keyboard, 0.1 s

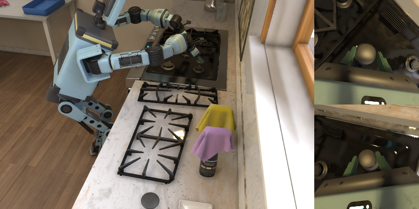R 300 938 1674, 58 80 17, 29 0 -96, 52. L 231 931 1902, 47 87 14, 29 0 -96, 60. Base. Camera 997, 0 62 78, 100 -1 0

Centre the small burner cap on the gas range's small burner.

R> f10 s1 x13 L> a1 f11 w1 x13
